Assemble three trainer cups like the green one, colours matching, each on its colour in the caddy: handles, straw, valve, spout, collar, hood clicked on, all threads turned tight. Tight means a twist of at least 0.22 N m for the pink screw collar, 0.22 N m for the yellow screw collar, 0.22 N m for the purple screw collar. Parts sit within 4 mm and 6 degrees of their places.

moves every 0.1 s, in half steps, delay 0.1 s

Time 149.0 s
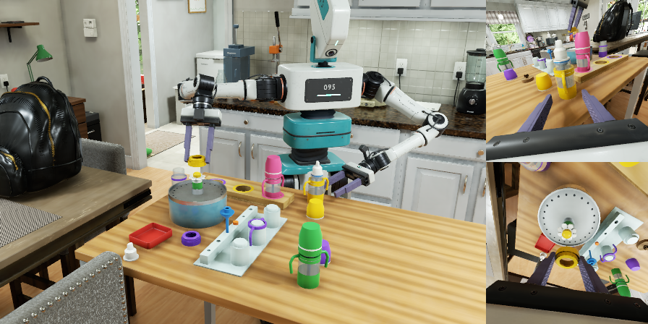C519 R468630608495586450600501492059e445593710 L578675649416528453451500587075e697629712

R623480537502466499500
R625484538502466499500
R625488538501468497500
R623492539501468497500
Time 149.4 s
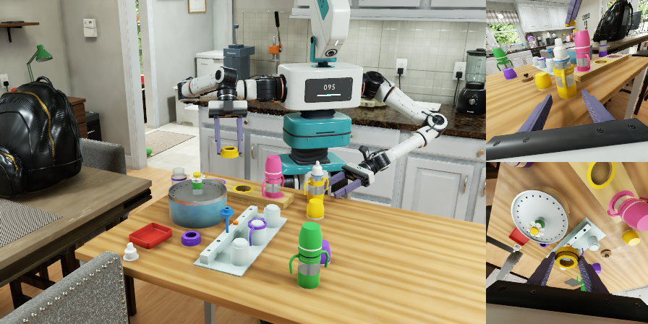C519 R491626616506586450599501513059e445593708 L578675649416528453451500587075e697629712

R623494539502466499500
R625498538502466499500
R623500539501466497500e519484447
R622504539501464497500e521476446 Le500504506
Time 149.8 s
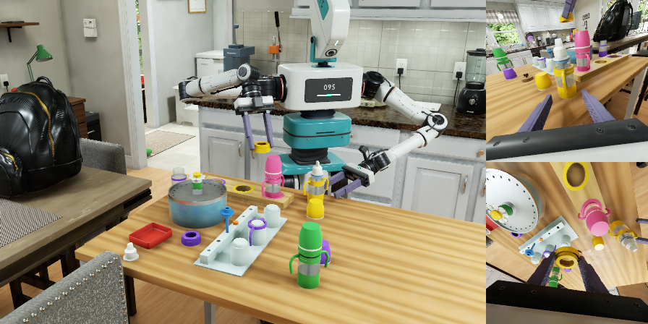C519 R522625625520586454591501540059e449590696 L578675649416528453451500587075e696629712

R622508541502464499500
R622510539500464500500
R620520542501462497500
R615526540501460497500
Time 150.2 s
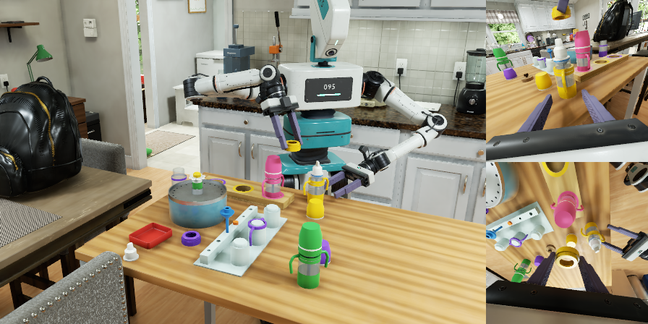C519 R549628635532587462577500564059e457585681 L578675649416528453451500587075e696629712

R600534535499460498500e544490443
R580540528499464498500
R548536517499472498500
R521528509500482500500
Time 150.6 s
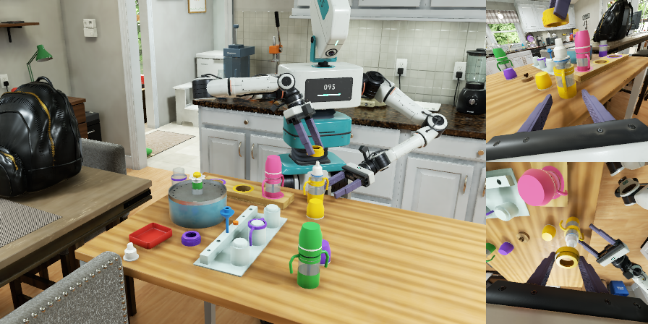C519 R566636641541587471557500582059e464584671 L578675649416528453451500587075e696629712

R505516502502492499500
hold
R500500500
hold
